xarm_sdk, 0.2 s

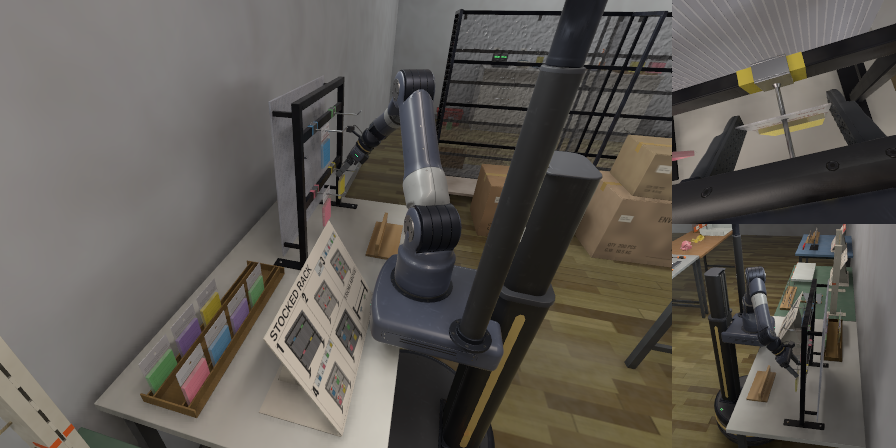R 426 -474 238, 63 3 -78, 5 -100 0, 82. Base. Camera 87 706 749, 25 -81 -53, -95 -30 1
arm.set_servo_cartesian([426.1, -473.9, 238.3, -179.9, -38.8, 2.9])
arm.set_gripper_position(631)
base.move(0.0, 0.0, 0.0)

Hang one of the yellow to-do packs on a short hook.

arm.set_servo_cartesian([426.1, -472.6, 238.7, -179.8, -38.8, 2.9])
arm.set_gripper_position(600)
